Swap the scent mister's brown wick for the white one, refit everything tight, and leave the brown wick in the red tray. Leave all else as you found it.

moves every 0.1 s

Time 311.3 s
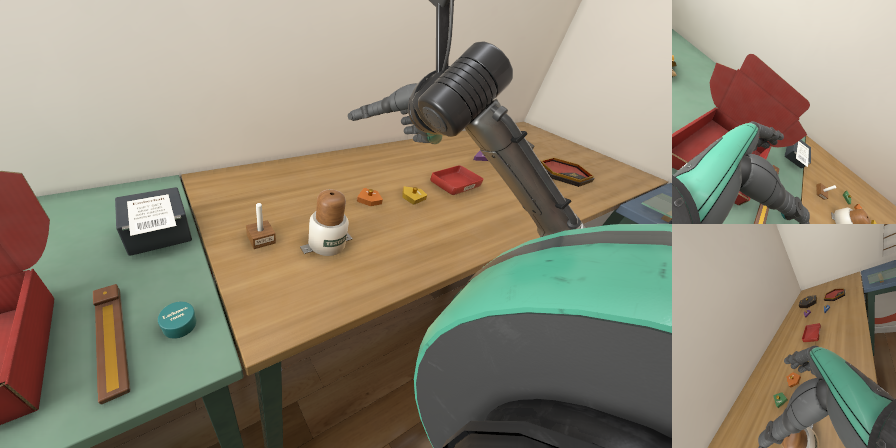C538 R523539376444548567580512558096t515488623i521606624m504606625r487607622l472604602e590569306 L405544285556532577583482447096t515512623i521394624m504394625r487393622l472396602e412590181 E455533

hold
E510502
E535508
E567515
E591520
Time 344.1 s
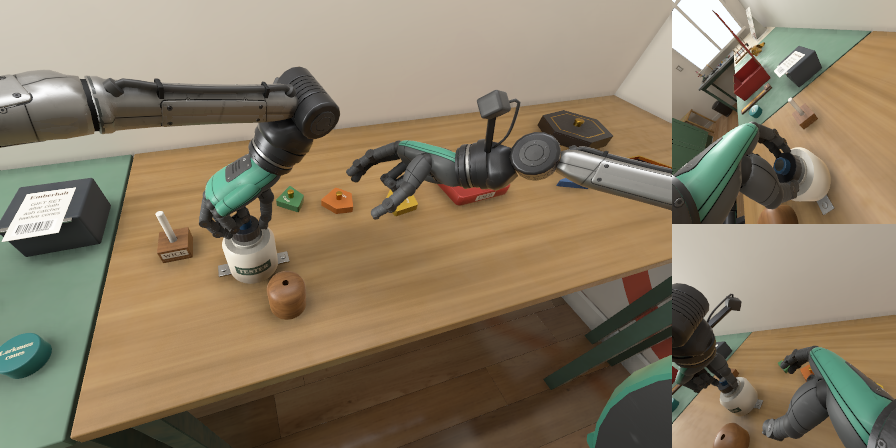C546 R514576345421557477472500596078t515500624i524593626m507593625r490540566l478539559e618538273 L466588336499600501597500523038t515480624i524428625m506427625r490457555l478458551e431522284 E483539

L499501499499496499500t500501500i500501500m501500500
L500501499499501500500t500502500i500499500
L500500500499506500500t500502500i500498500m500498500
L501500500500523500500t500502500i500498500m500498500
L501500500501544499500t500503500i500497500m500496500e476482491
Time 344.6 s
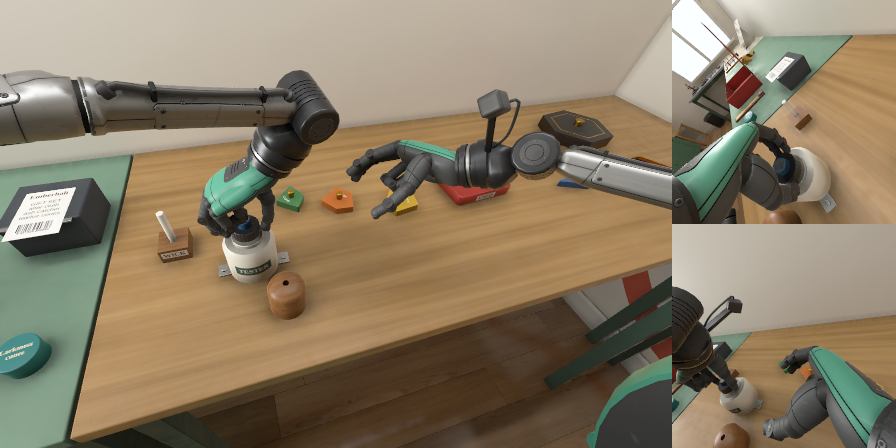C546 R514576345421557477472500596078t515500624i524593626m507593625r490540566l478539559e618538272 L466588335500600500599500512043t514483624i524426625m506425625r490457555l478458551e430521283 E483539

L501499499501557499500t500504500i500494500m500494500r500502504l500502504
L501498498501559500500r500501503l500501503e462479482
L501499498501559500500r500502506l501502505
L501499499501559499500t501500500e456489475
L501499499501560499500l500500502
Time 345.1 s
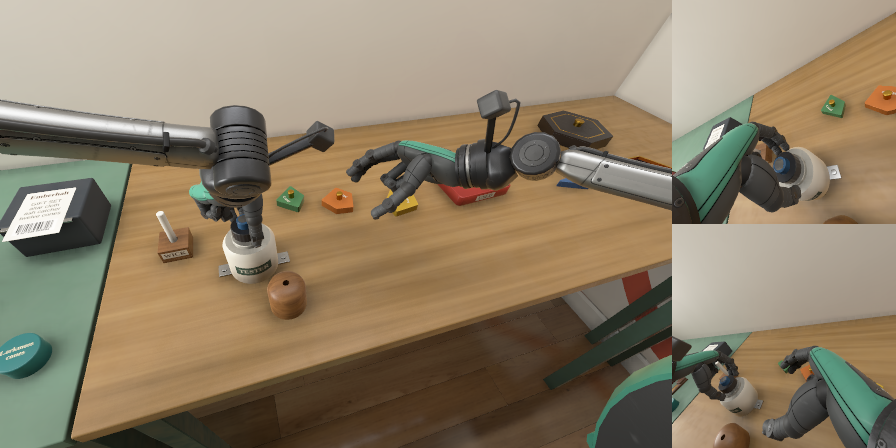C547 R514576345421557477472500596078t515500624i524593626m507593625r490540566l478539559e618538273 L466588335500600499549499413052t515487624i524420625m506419625r490460562l479461556e410512274 E483539

L500499499501559499500r500500502l500500502e457500470
L499498499502555499500r500500502
Re500499500 L500499499502550499500r500500502e475500477
L500500499501545499500r500500502l500500502
L499499502501540499500r500500502e489502490
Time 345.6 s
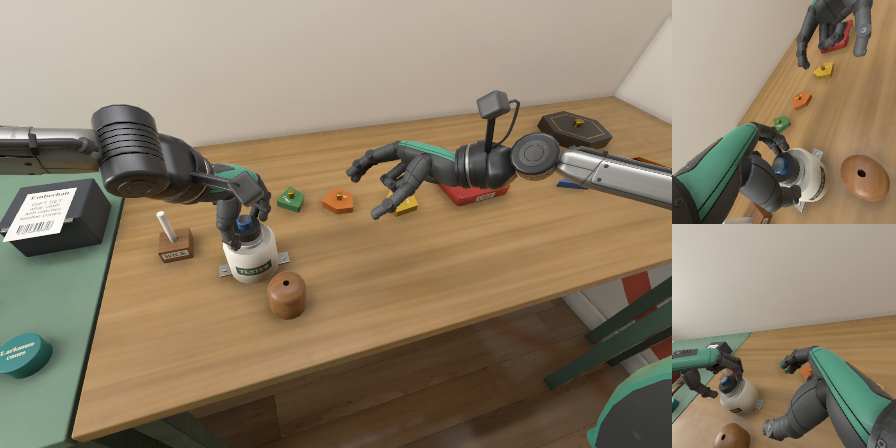C546 R514576345421557477472500596078t515500624i524593626m507593625r490540566l478539559e618538273 L467589334499600500458499409052t515487624i524420625m506419625r490460565l478461559e394513262 E483539

L498499502501536499500
L498499502501534499500
L498500501501536500500l501500500e491541501
L498500501501540500500e496555506
L497501500500543500500e505552510
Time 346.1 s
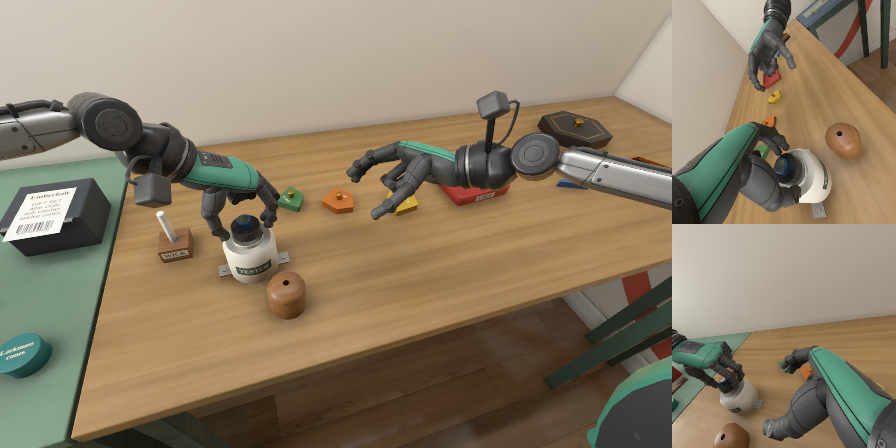C546 R514576345422557477472500596078t515500624i524593626m507593625r490540566l478539559e618538273 L466589335500600500410500457052t515487624i524420625m506419625r490460566l479461559e390528261 E483539

L498500500501549500500
L499500500501556501500
L500501500501559500500
L501501501501558500500t500498500i500502500m500502500e549501534
L501500500501542500500t500492500i500508500m500508500
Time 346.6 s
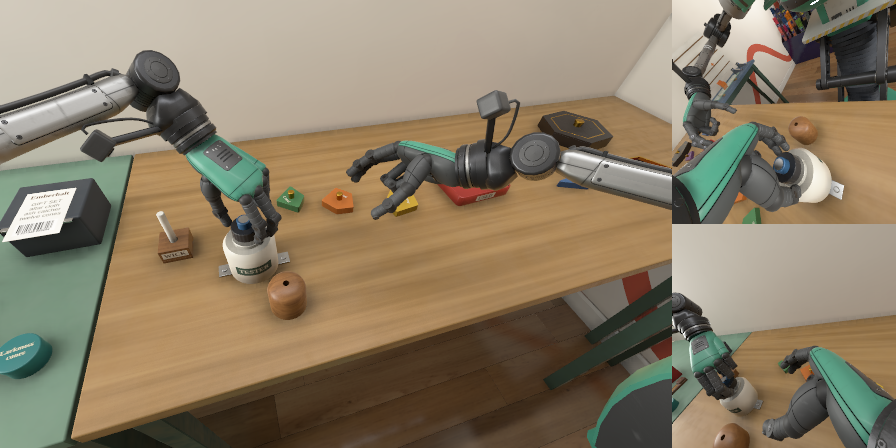C546 R514576345422557477472500596078t515500624i524593626m507593625r490540566l478539559e618538273 L466589334501600500410501544051t515486624i524420625m506419625r490460566l479461559e407539275 E483539

L500499500501522501500t500488500i500512500m500512500
L499500500500509502500t500496500i500504500m500505500
Lt500497500m500500499r500500499
L499500500500501501500t500491498i499501499m500501498r500500497l500500498
Lt501487497i499504499m500504498
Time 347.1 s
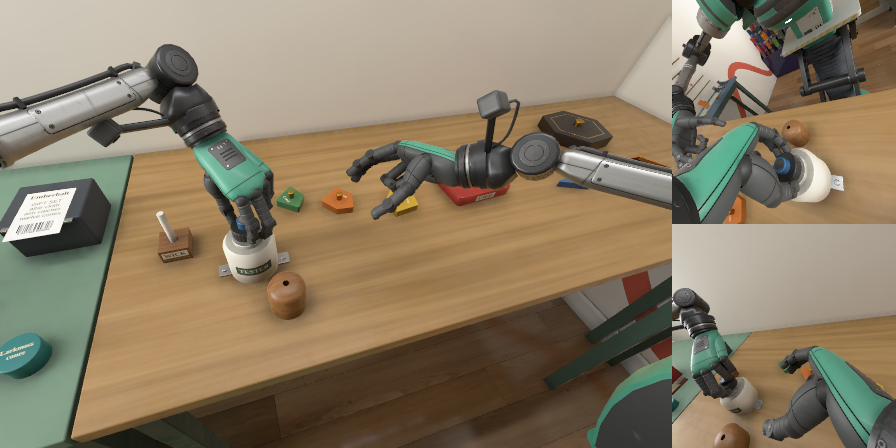C546 R514576345422557477472500596078t515500624i524593626m507593625r490540566l478539559e618538273 L466589335500600500422500562038t515479624i524427625m506425624r490460564l479461558e414538278 E483539

Li499505499m500505499r500500497l501500497
Lt501487498i499507499m500508499r500500497
Lr500500497l501500498
Lr500500497l500500498
L500499500r500500497l500500498
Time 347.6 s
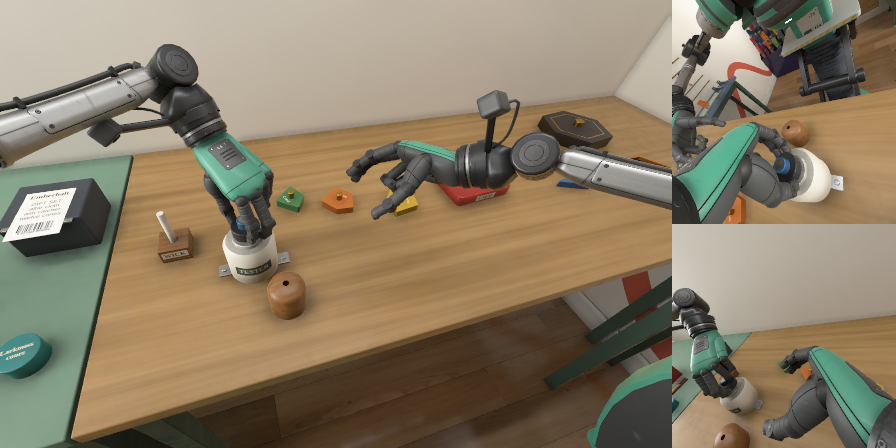C546 R514576345422557477472500596078t515500624i524593626m507593625r490540566l478539559e618538273 L466589335500600500422500562037t515479624i523428625m506427625r491460560l479461555e414538279 E483539

hold
Lt500487497r500499498l500499498
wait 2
L500499500500496500500r499499499l500499499
L500499499500489500500
L500499500500470500500
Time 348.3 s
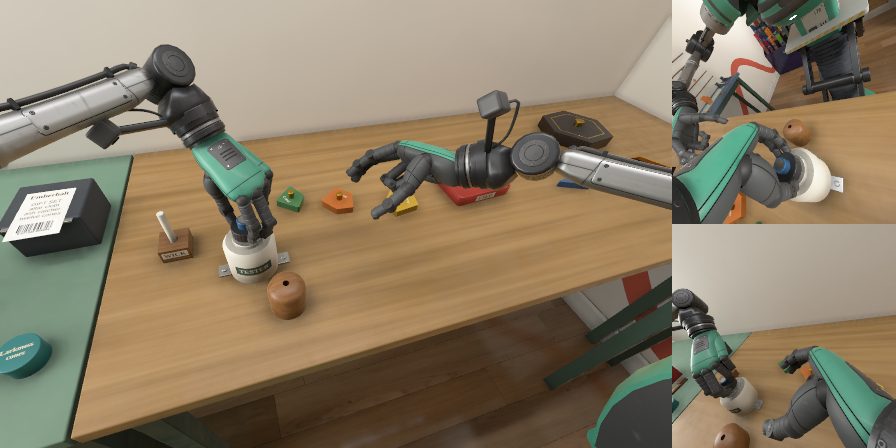C546 R514576345421557477472500596078t515500624i524593626m507593625r490540566l478539559e618538273 L466589334500600500418500557037t515479624i524428625m506426625r490458557l478459552e412538277 E483539

L500498500500451500500r500499499l500499499e456498472
L500498500500442500500
L500498500500442499500e460487467
L501498500500447499500e471478473
L501498500500453499500
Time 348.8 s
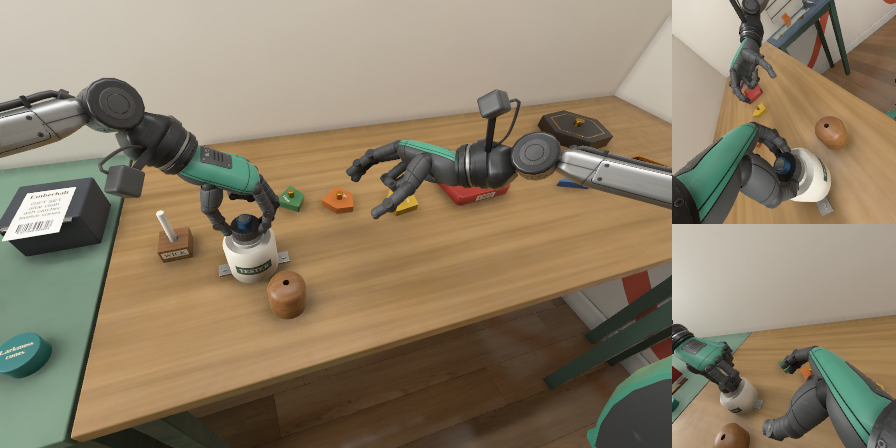C546 R514576345422557477472500596078t515500624i524593626m507593625r490540566l478539559e618538273 L466589334499600500403499474037t515479624i524428625m506426625r490458556l478458551e392533263 E483539

L501498500500457499500
L501498500500460499500e497474494
L501498500499461499500e504471500
L501498500499461500500
L501499500499457500500
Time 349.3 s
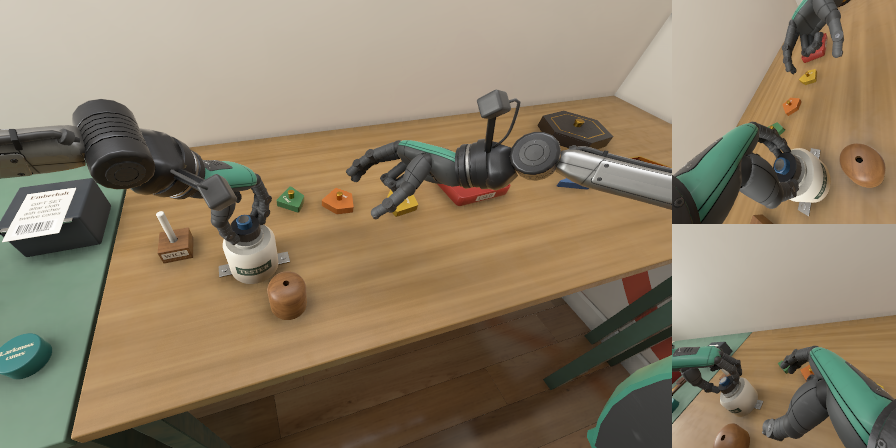C546 R514576345421557477471500596078t515500624i524593626m507593625r490540566l478539559e618538273 L466589335500600500454500411037t515479624i524428625m506426625r490458556l478458551e390521260 E483539

L501499500499454500500
L500499500498449500500e525494523
L500500501498444500500
L499500501498440501500e541500532
L499500500498439501500
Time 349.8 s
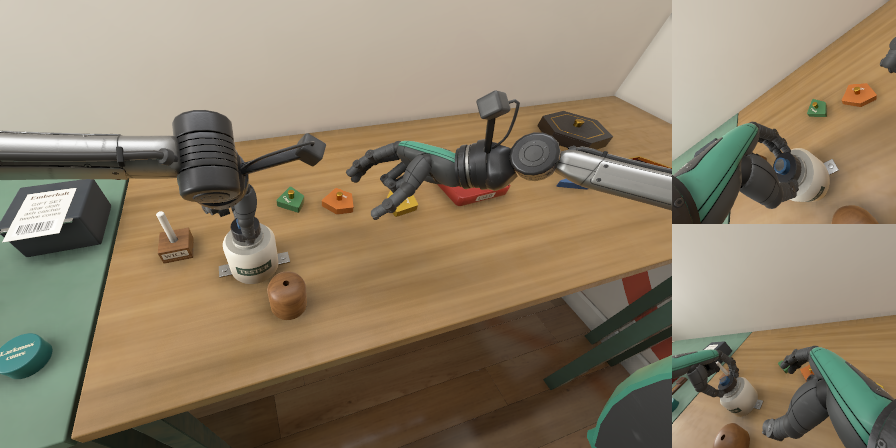C546 R514576345422557477472500596078t515500624i524593626m507593625r490540566l478539559e618538273 L466588335501600500536500407037t514479624i524428625m506426625r490458556l478458551e404519272 E483539

L499500500498439501500e547507528
L499500500498440501500
L499500499498440501500e542512518
L498501498498440500500e542503514
L499501498499453500500e533494508
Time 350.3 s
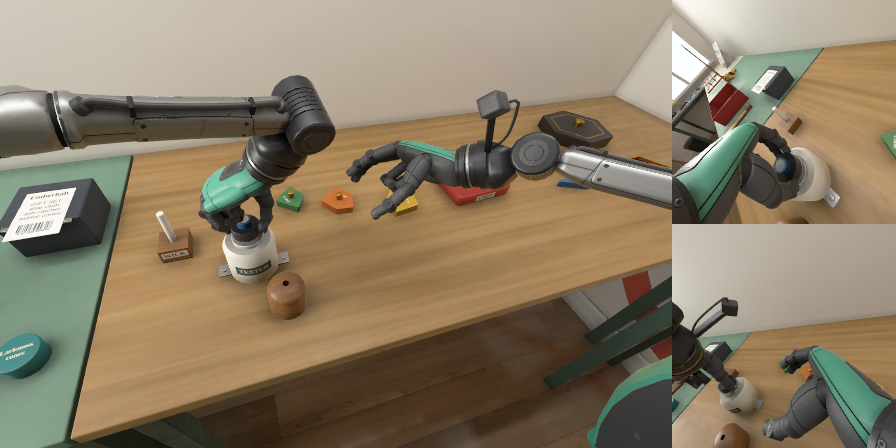C546 R514576345422557477472500596078t515500624i524593626m507593625r490540566l478539559e618538273 L466588335500600500600500490037t515479624i524428625m506427625r490458556l478458551e427523283 E483539

L500500499499473500500m499505499r500499500
L500500499499489500500t500494499i500502500m500503500e508499501
L500500499500496499500t500501500i499500500m501500500r500501500
L500500499500502499500t500501500i500499500m500499500r500501500
L500501499500507499500t500501500i500498500m500498500
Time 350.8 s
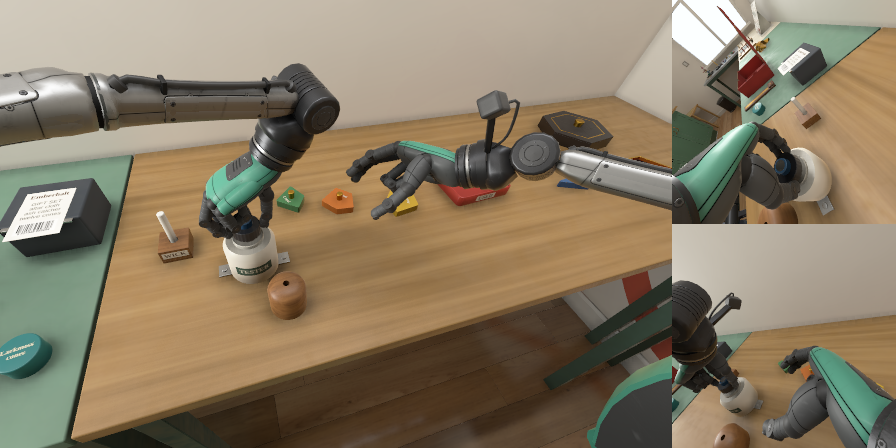C546 R514576345422557477472500596078t515500624i524593626m507593625r490540566l478539559e618538273 L466588335500600500597500526040t516482624i523427625m507426625r490458556l478458551e433522284 E483539

L500500499501522500500t499502500i500498500m500498500
L500500500501542500500t499503500i500497500m500497500e477482491
L501499500501556499500t499506500i500495500m500495500r500501502l500501501
L501498499501559499500t500504500i500495500r500501506l501502505e464479483
L501499498501559500500t500502500r500500505l500502504
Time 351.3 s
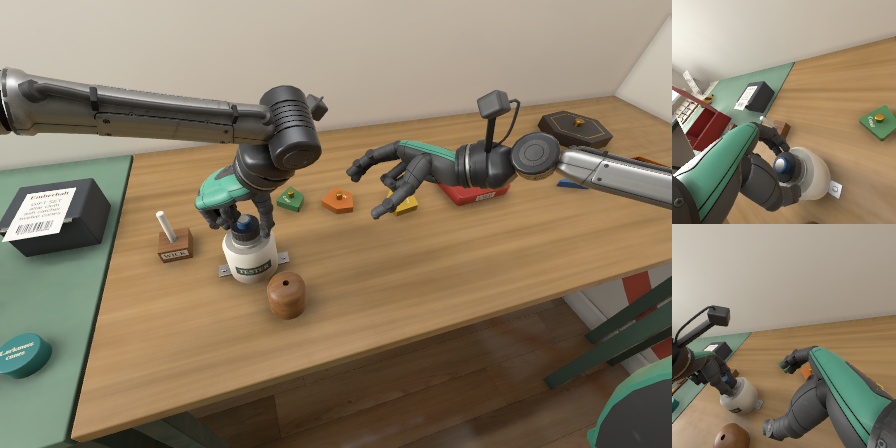C546 R514576345421557477471500596078t515500624i524593626m507593625r490540566l478539559e618538273 L466588336500600500588500453051t515487624i524421625m507421625r490459559l478459553e420514279 E483539

L501499499501560500500r500501503l501501506e457489476
L501500499501560499500r500500502l500501504
L501498499501559499500r500500502l501501503e457499470
L500498499502555499500r500500502
L500498499502550499500r500500502l500500501e473501476
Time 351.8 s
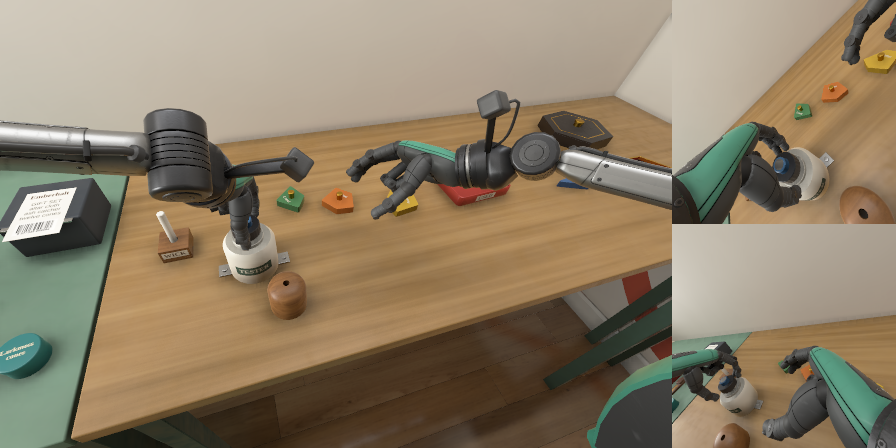C546 R514576345422557477472500596078t515500624i524593626m507593625r490540566l478539559e618538273 L467588335499600499501499400052t515487624i524420625m507420625r490459563l479461559e399512266 E483539

Re500500500 L499499500501546499500r500500502e482499482
L499498502501541499500
L499501502501537499500r500500501
L498498503501534499500e489526497
L498499501501536499500e490544501
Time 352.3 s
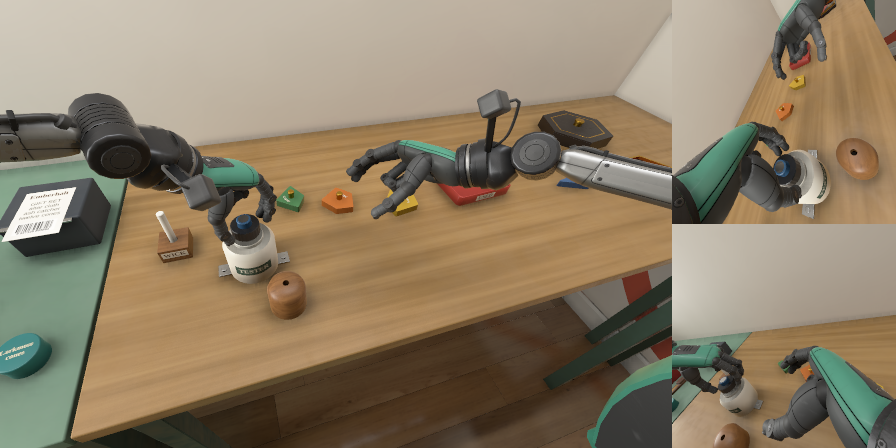C546 R514576345422557477472500596078t515500624i524593626m507593625r490540566l478539559e618538272 L467588335499600500432499426052t515487624i524420625m507420625r490459565l478461560e391517260 E483539

L498500500501540500500e495554504
L497501500501542500500e506553510
L497501500501548500500
L498501500501555500500
L500500501501559500500
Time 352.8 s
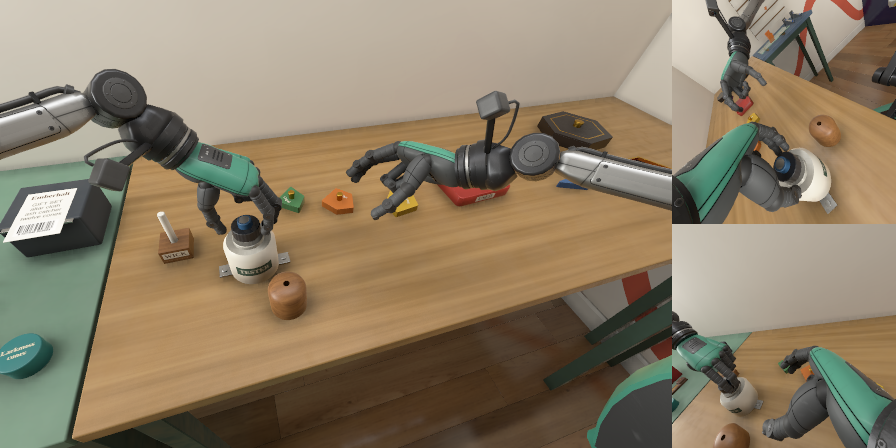C546 R514576345422557477472500596078t515500624i524593626m507593625r490540566l478539559e618538273 L466589334500600500400500490052t515487624i524420625m507420625r490459565l478461560e397539268 E483539

L501500501501559501500t500498500i500501500m500501500
L501499500501544501500t500492500i500507500m500507500
L501499500501524501500t500488500i500512500m500512500
L499499500501510501500t500496500i500505500m500505500
Lt500496499i500499500m500500499
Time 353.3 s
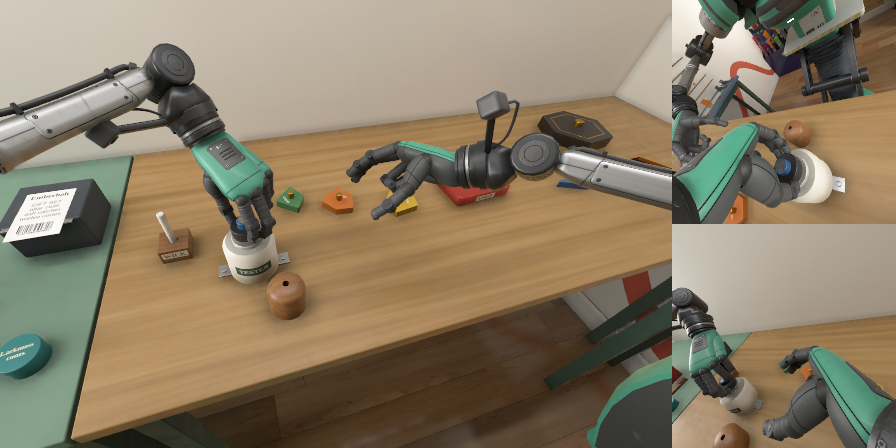C546 R514576345421557477472500596078t515500624i524593626m507593625r490540566l478539559e618538273 L466588334501600500421501561039t516481625i524428625m507427626r490459565l478461560e413540278 E483539

L499500501500498501500t500490498i500500499m499502498r500500497l501500497
L500500501500492501500t501487497i499504499m499505498e493497497
L500499500500474500500m500506499r500500497
L501499499500454500500t500488498i499507500m500508499r500500497l501500497e458499474
L500498499499443500500i500507499
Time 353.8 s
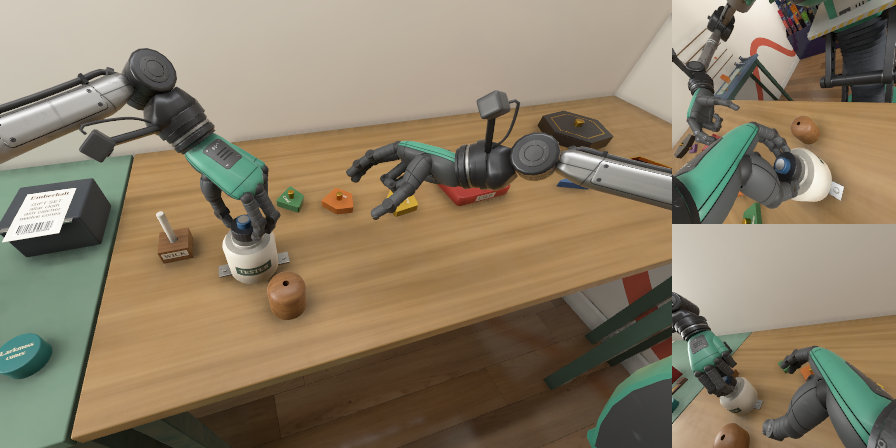C546 R514576345421557477472500596078t515500624i524593626m507593625r490540566l478539559e618538273 L466588335499600500405499530037t516479624i523427625m506426625r491459562l479461556e403540272 E483539

L500498500499441500500t499488498m500508498r499500497
L501499500500446499500r499500497l500500498e469486472
L501499500500452499500
L501498500500455499500
L501499500499457499500t501487497i499505499r500499498l500499499
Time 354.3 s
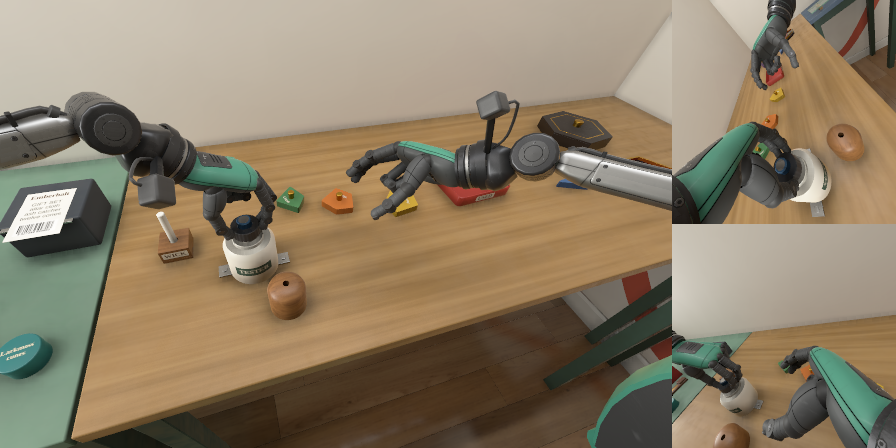C546 R514576345421557477471500596078t515500624i524593626m507593625r490540566l478539559e618538273 L466589335499600500421499439037t515479624i524428625m507426625r490460558l479461553e389532260 E483539

L500499500499457499500
L500499500499456500500
L500499500499452500500r500499499l500499499
L500500501499448500500
L500500501499445501500
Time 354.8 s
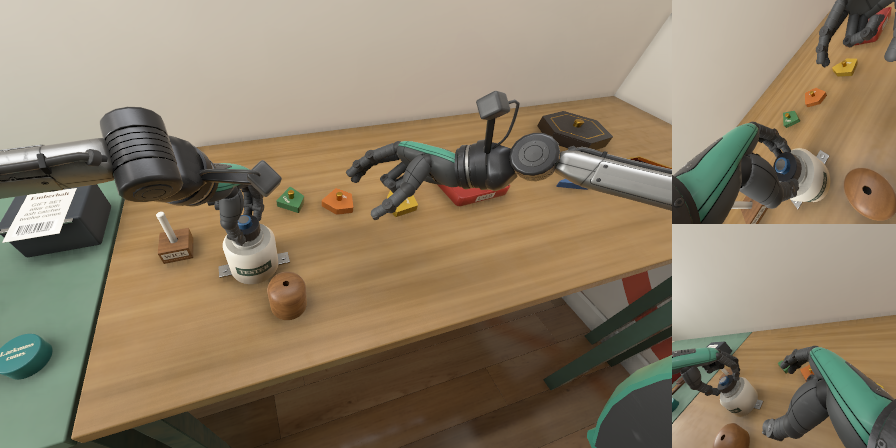C546 R514576345422557477472500596078t515500624i524593626m507593625r490540566l478539559e618538273 L466588335501600500493500400037t515479624i524428625m507426625r490458556l478459551e392529263 E483539

L499500501498442501500i499506499r500498499l500499499
L499500501498439501500e543502534
L499500501498439501500
L499501500498440501500e548498527
L499502499498440500500e550481522
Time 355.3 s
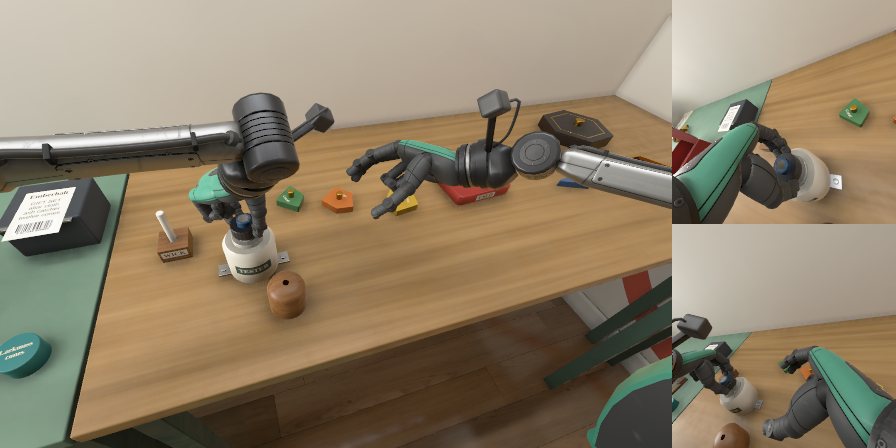C546 R514576345422557477472500596078t515500624i524593626m507593625r490540566l478539559e618538273 L466587335501600500584500447037t516479624i524428625m507427625r490457555l478458550e413529279 E483539

L499501499498440501500e549476516
L499501499498443501500e546479511
L500501499499461500500
L500500499499480500500e514497502
L499496499499492499500
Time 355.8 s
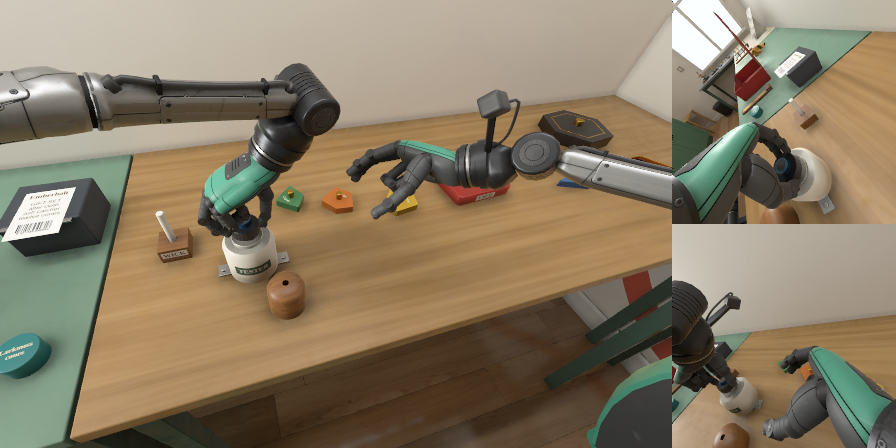C546 R514576345421557477472500596078t515500624i524593626m507593625r490540566l478539559e618538272 L466587335499600500597501525037t516479624i524428625m507427625r490457555l478458550e432521284 E483539

L500491499e503490499
L500485499e502485498
L501480500t499491499i500503500m500504500e501485497
L500480500m500504499e501486497
L500483500m500505499e503485497
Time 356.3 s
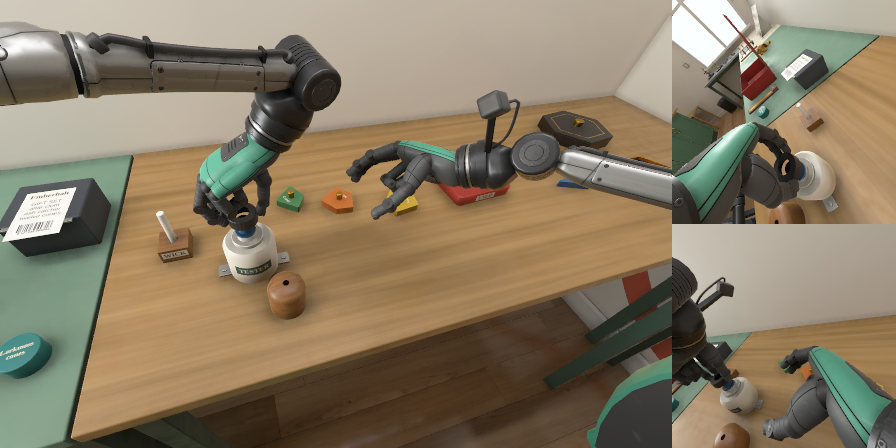C546 R514576345421557477472500596078t515500624i524593626m507593625r490540566l478539559e618538273 L466580335500600500596500527037t515479624i524428625m507426625r490457555l478458550e433515283 E483539

L500490500i499503499e502491498
L500497500e499499499
hold
hold
hold
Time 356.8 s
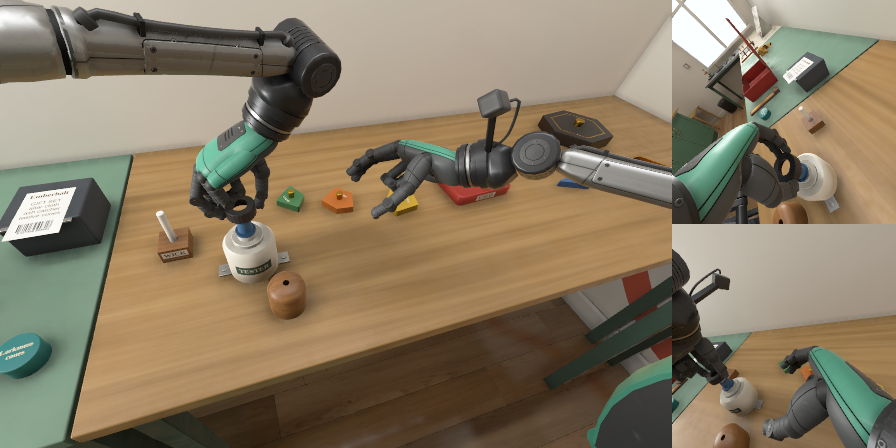C546 R514576345422557477472500596078t515500624i524593626m507593625r490540566l478539559e618538273 L466577335500600500596500527038t515479624i523428625m507426625r490457555l478458550e434512282 E483539

hold
Ri499501500m500499500
Rt500497500i497504500m499487497
Rt500493500i494508500m498464483
Rt500489499i493510499m499457463
Rt500491499i494507498m501467459
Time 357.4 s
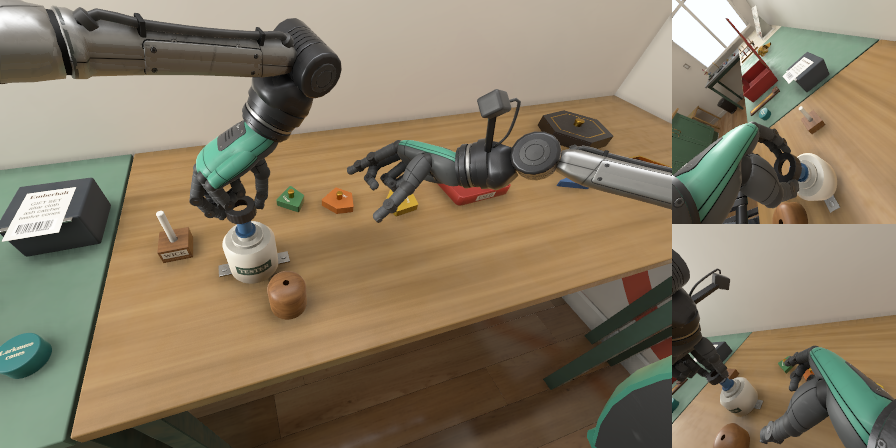C546 R514576345422557477472500596071t515491624i517603625m505551597r490540566l478539559e618538273 L466577335500600500596500527038t515479624i523428625m507426625r490457555l478458550e434513282 E483539

Rm501487472
hold
Rm500499494
Rm500500495
R496500499t500505501i500494501 L497498498500504500500
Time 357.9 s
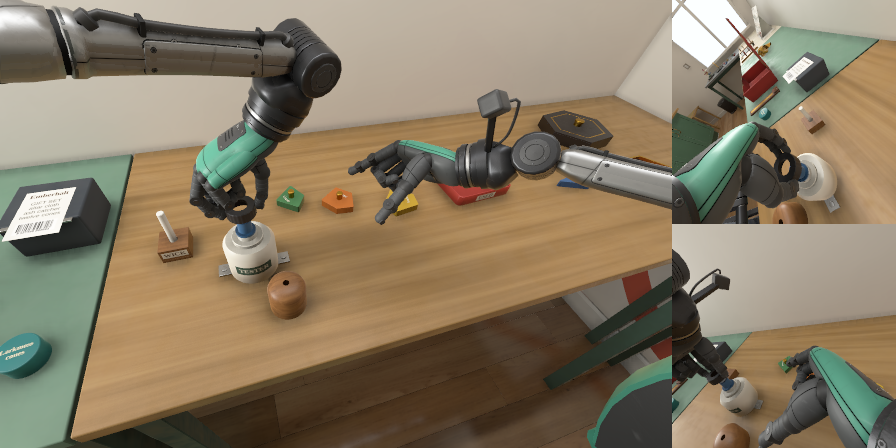C546 R514576345422557477472500596070t515488623i515603625m506544575r490540566l478539559e618538273 L466577335500600500597500526038t515479624i523428625m507426625r490457555l478458550e434513282 E483539

R489500498501500499500t500511501i500489501 L493497494501512500500
R484500497501500498500t500512501i500489500 L486495489501523500500
R481501496501500497500t500513500 L480492484501532500500
R481500496t500512500i500493499 L476491481500538500500t501489498i500504499m500507498e454478474
R481500496501500498500t500512500i500488500 L475490481500541500500t501487498i499505500e451481468
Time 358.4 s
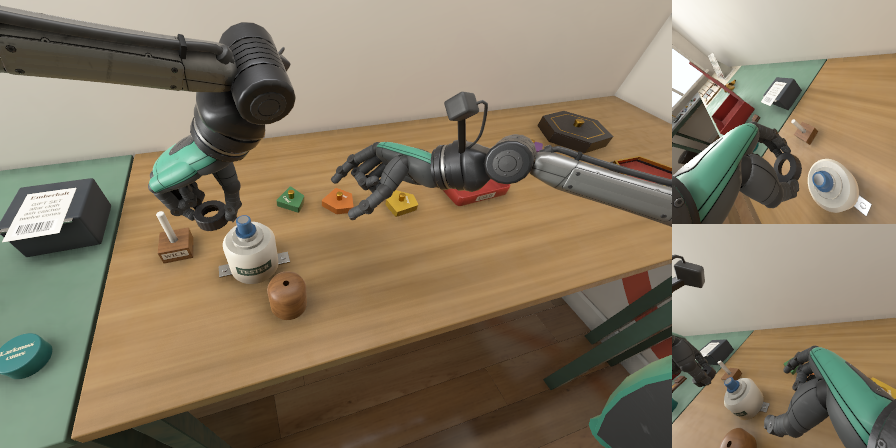C546 R505577343423560477471500596043t515508624i515587625m506544574r490540566l478539559e615545276 L456574329500600500597500474037t515479624i524428625m507426625r490457555l478458550e417505275 E483539

R482501496501500497500t500512500i500488500 L475491480501542500500t501486497i499505499m499508498e449486462
R482501497t500504500i500496500 L475493480501542500500t501485497i499506499m499509498e447494456
R482500497501500498500t501514498i501487498m500500498r500501498l501500498 L475492480500542500500t501486497e448500450
R481501496501500497500t500501500i500497500m501500500r499500500l501500500 L475494480500542500500e450509445
R481500497t500499500i500498500m500500501r500500501 L475494480501542500500e453516439
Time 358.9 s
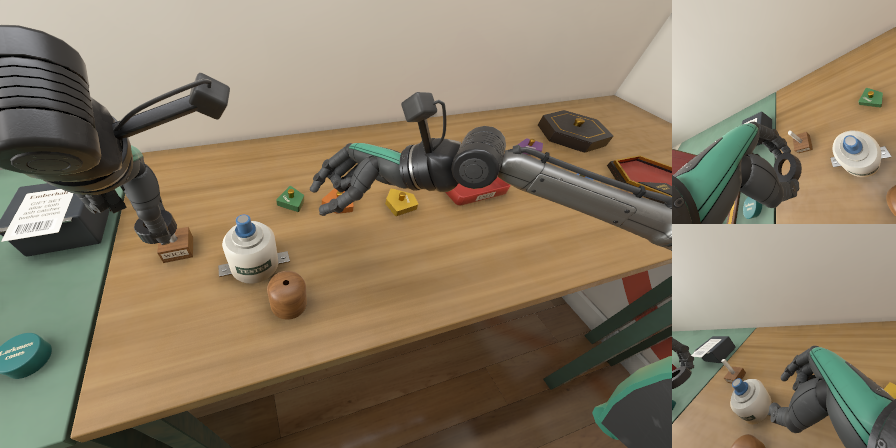C546 R497577342426564478471500596022t515521624i516572625m506544573r490540565l479539558e610553281 L444570319500600500557500418037t515479624i523428625m506426625r490457555l478458550e389503250 E483539

R482500497501500498500t499497501i499503501l500500501 L474495480501542500500e458524435
R482501496501500498500 L474496480501542500500e466530434
R482501496501500497500t500501500 L474498481501542500500
R482501497 L474498482501541501500
R482501497501500498500 L475498483501540501500
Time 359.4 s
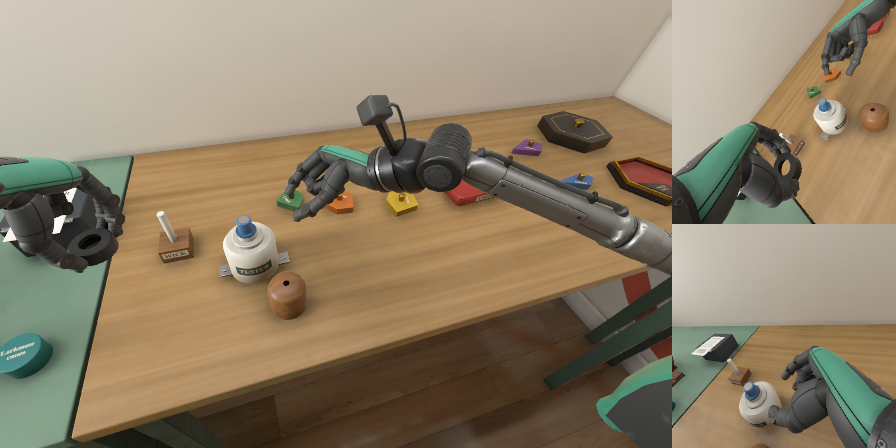C546 R486578340429567478471500596026t515518624i515575626m506544574r490540566l479539559e603560287 L430569308500600500477500403037t516479624i523428625m506427625r490457555l478458550e373518218 E483539

R482501497501500498500 L478498485501535500500
R482500497501501497500 L483499488500527500500
R482501497 L490499493500517501500
R483501497501500498500 L496500497500508501500
R487500498 L499500499
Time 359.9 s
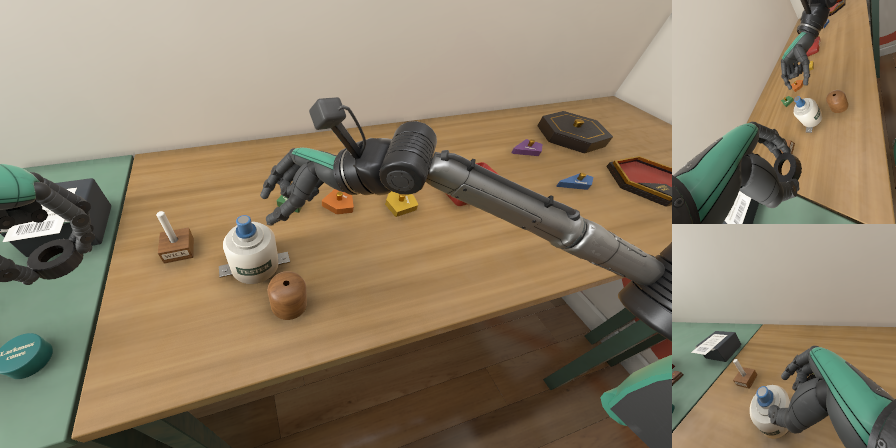C546 R477579339432570480472500596026t515518624i515575626m506544574r490540566l479539559e594566292 L424569304500600500445500416037t516479624i523428625m506427625r490457555l478458550e372525209 E483539

Lt499486497
hold
hold
hold
hold
R494504498
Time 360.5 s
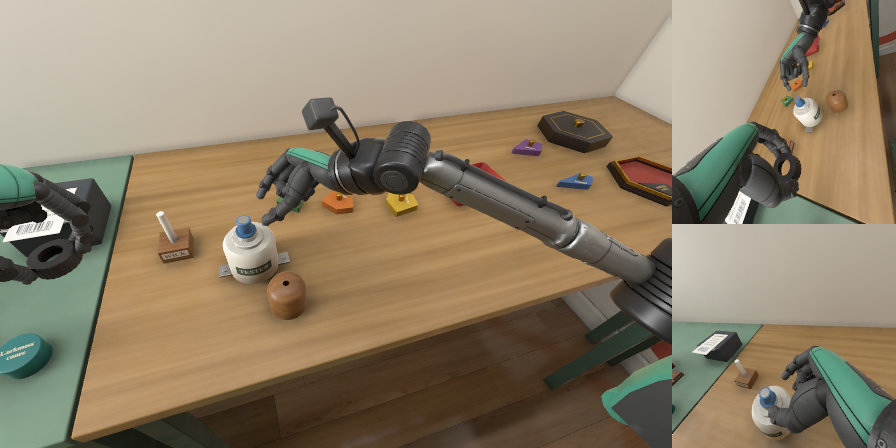C546 R476579339432570480472500596026t515518624i515575626m506544574r490540566l479539559e593567293 L423569304500600500445500417037t515479624i523428625m506426625r490457555l478458550e372525209 E483539

R489507496
R486510495
R485512495
R488512496
R493509497
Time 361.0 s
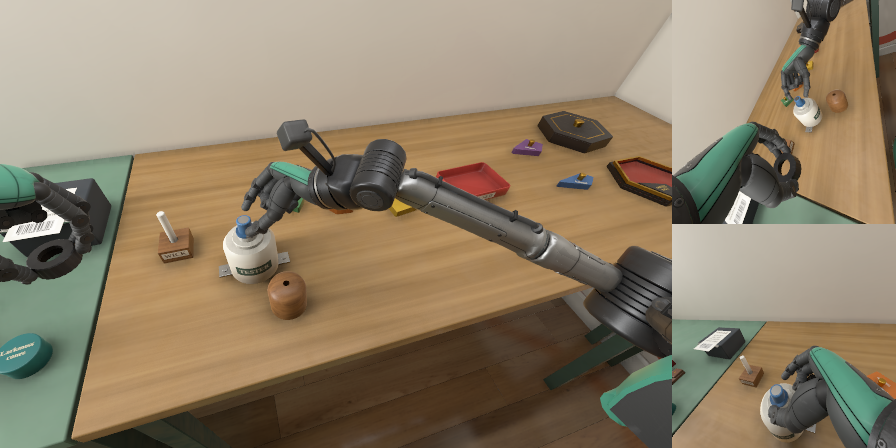C546 R469584337432570480471500596026t515518624i515575626m506544574r490540566l479539559e587571294 L423569304500600500445500417037t515479624i523428625m506426625r490457555l478458550e372525209 E483539

R496505498
R499502499
hold
Rt500503500i500497500
Rt500505500i500494500
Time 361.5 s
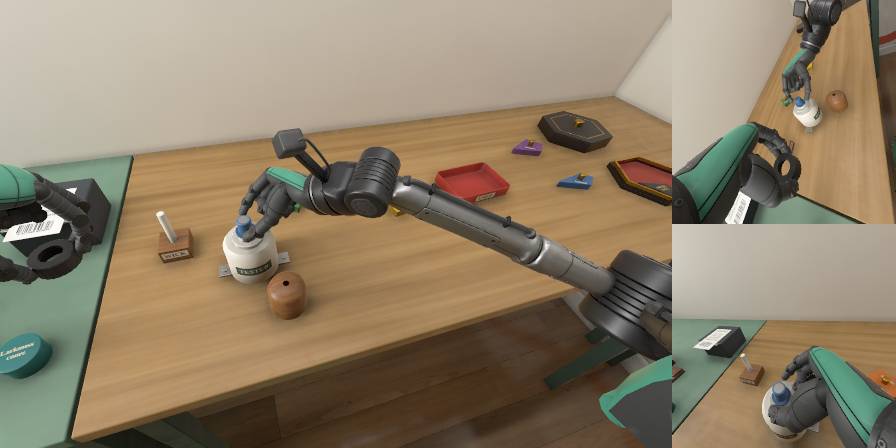C546 R468586336432570480472500596024t515520624i515574626m506544574r490540566l479539559e587572294 L423569304500600500445500417037t515479624i523428625m506426625r490457555l478458550e372525209 E483539

Ri500494500
Rt500504500i500494500
Rt500504500i500494500
Rt500504500i500494500
Rt500504500i500494500
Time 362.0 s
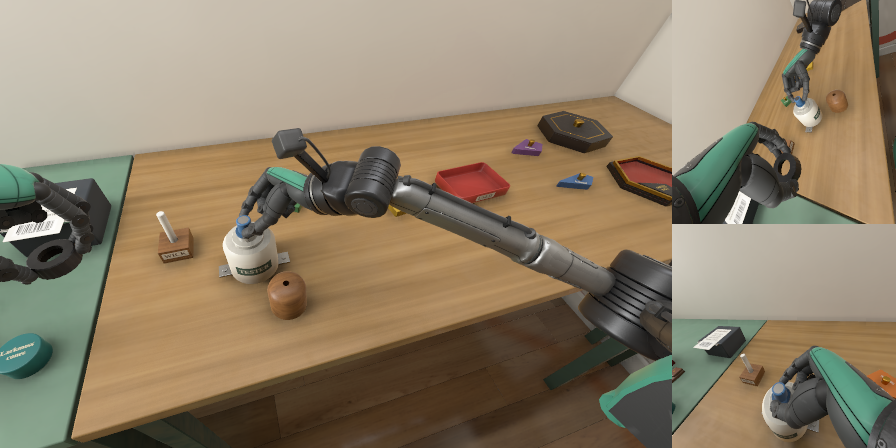C546 R468586336432570480472500596013t515526624i515565626m506544574r490540566l479539559e587572294 L423569304500600500445500417037t515479624i523428625m506426625r490457555l478458550e372525209 E483539

Rt500504500i500493500
Rt500504500i500498499
Rt500505500
Rt500502500i501494499
Rt500505498i501489498m500500498r500500499l500500499
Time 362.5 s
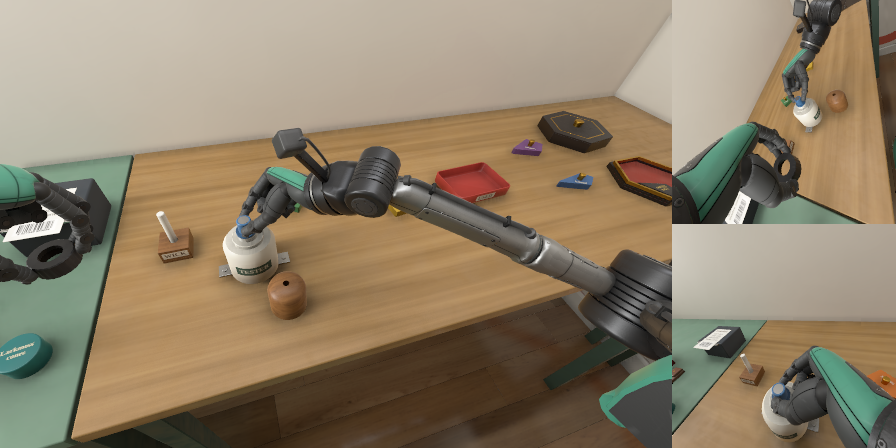C546 R468586336432570480472500596009t515529625i515563626m506544575r490540566l479539559e587572294 L423569304500600500445500416037t515479624i523428625m506426625r490457555l478458550e372525209 E483539

Rt500509497i502484496m500500497r500500497l500500497
Rt501511497m500500497
R500498499m500500497r500500497l501500497
R500491499m500500497r500500497
R501483499m500500497l501501498
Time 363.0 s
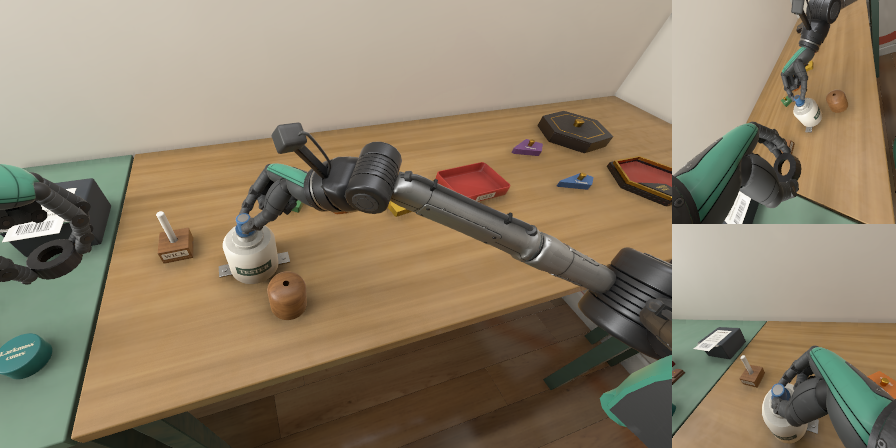C546 R468583336432570480472500596008t515529624i515561626m506544570r491540562l479539555e586572294 L423569304500600500445500417037t515479624i523428625m506426625r490457555l478458550e372525209 E483539

R506479501m500500497r500500497l500500498
R514481505t501507498i501490497m500500497l500500498
R529493512t501505499i501494498m500500497r499501498l500501498
R541508517
R545522518r499502499l500501500
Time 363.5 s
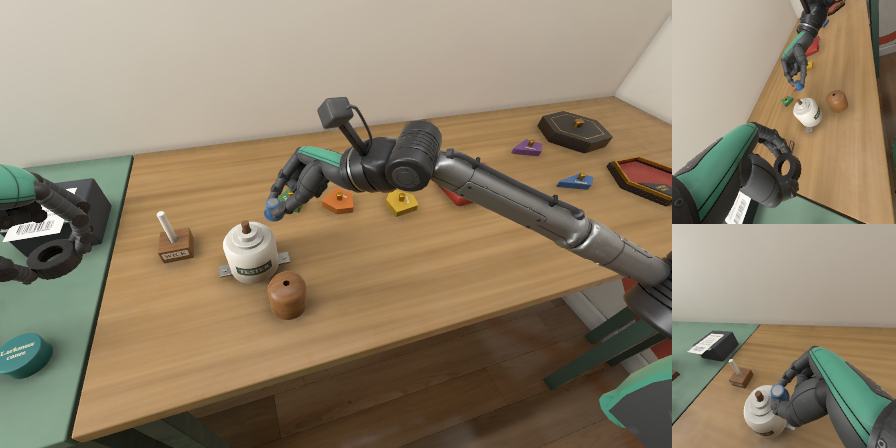C546 R482580342432570480472500596010t515528625i516560626m506544566r490541559l479541553e595566291 L423569304500600500445500417037t515479624i523428625m506426625r490457555l478458550e372525209 E483539

R540530516m500500501r500501500
R527541511
R514547506t501508498i501493498
R505545502t501509498i501492498m500500499
R501538500t501511497i502491497m500500498r500501499l500500499
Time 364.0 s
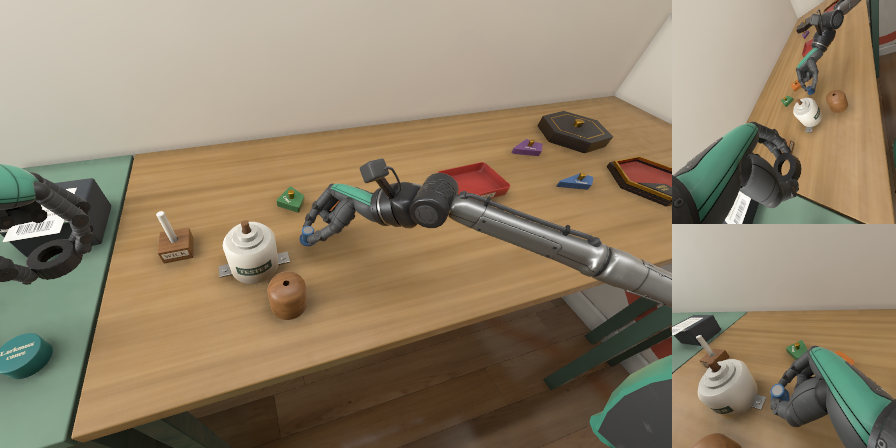C546 R492600346432570480471500596009t516528625i515560626m506544566r490541559l478541553e603566284 L423569304500600500445500416037t515479624i523428625m506426625r490457555l478458550e372525209 E483539

R500527500i502490497m500500497r500501498
R500517499t500510497i501491497l500501498
R500508499t500506499i500494499m500500499l500500499
Rm500500501r500500501l501500501
Rm500500502l501499502
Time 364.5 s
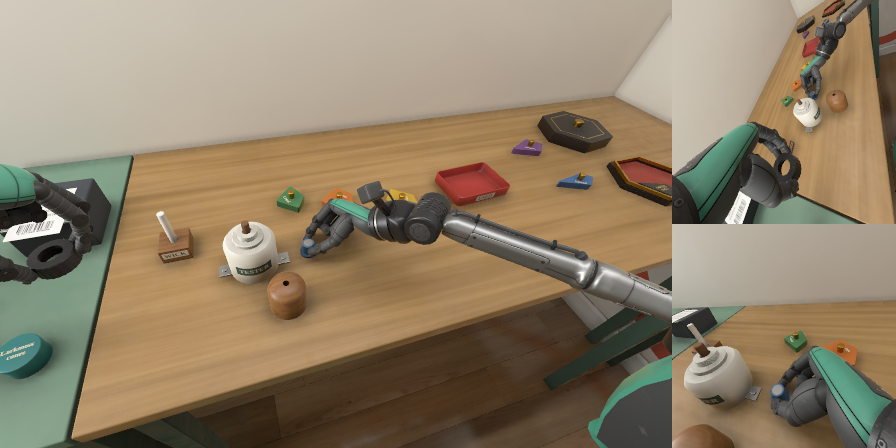C546 R492609346432570480472500596009t515528624i515561626m506544564r490542557l478541552e601569283 L423569304500600500445500417037t515479624i523428625m506426625r490457555l478458550e372525209 E483539

hold
Rt500504499i501495499
Rt500502500i500498500m500500499l500500499
Rt500499500i500501500r500500499
Rt500499500i500501500
Rt500498500i500502500
Rt500498500i499503500
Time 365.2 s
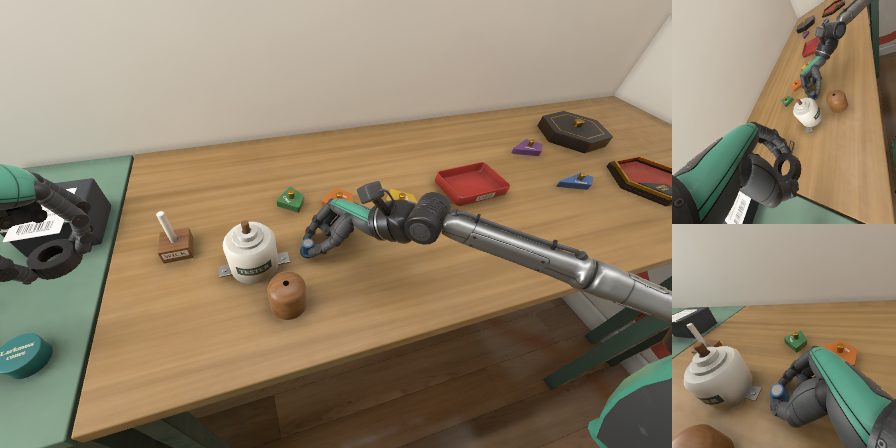C546 R492609346432571480472500596012t515526625i515563627m506544564r490542558l478541552e601569282 L423569304500600500445500417037t515479624i523428625m506426625r490457555l478458550e372525209 E483539

Rt500495500i499507499m500500501r500500501l500500501
Rt500492500i500510499m500501504r500500502l500499504
R501498501t500495500i500508499m500500504r500497504l500499503
R503489501t500499500m500500504r500497504
R506478502i500501500m500499505r500498504l500500502
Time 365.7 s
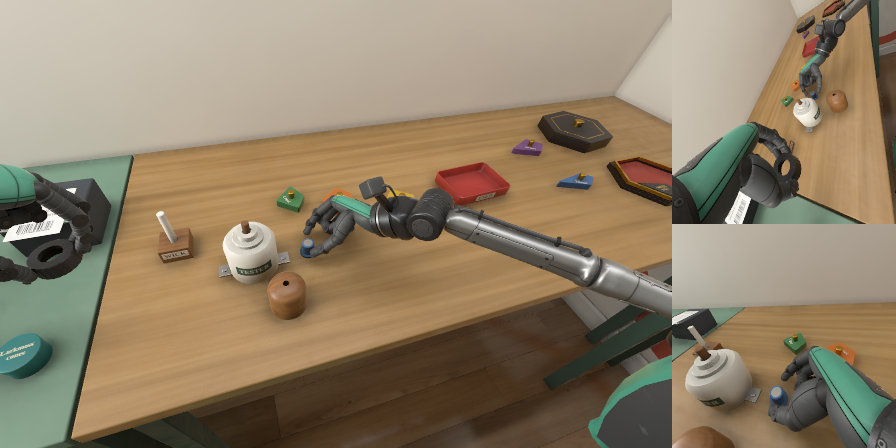C546 R493606346432571480472500596023t515520625i515573625m506544569r490539562l478540555e602568283 L423569304500600500445500417037t515479624i523428625m506426625r490457555l478458550e372525209 E483539

R507465502m500499505r500500502e509481504
R506456501i500499500r500500502
R497453498499500502500m500500502l500500502
R484457493498500505500r500500502
R470470487497500508500r500501502l501499502 Lt501486497i499507499m501509497
